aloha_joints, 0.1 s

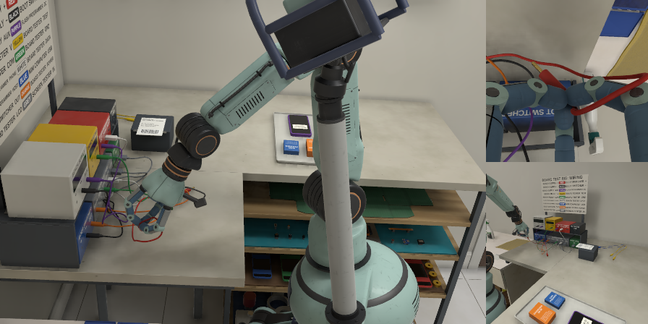R joints -39 -9 126 -21 25 -32, 354 263 942, 42 29 -86, 1 95 32, 1, tips 0 -8 130, 7 3 133, -9 2 134. Torso joints 114. Base. Camera -117 1117 1683, 24 -83 -51, -95 -31 6
[-0.683, -0.164, 2.200, -0.370, 0.429, -0.551, 0.01, 0.000, -0.008, 0.130, 0.007, 0.003, 0.133, -0.009, 0.002, 0.134, 0.114, 0.000, 0.000, 0.000]

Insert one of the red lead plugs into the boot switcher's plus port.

[-0.702, -0.138, 2.196, -0.490, 0.422, -0.725, 0.00, 0.000, -0.003, 0.127, -0.007, -0.004, 0.122, 0.006, -0.003, 0.122, 0.114, 0.000, 0.000, 0.000]
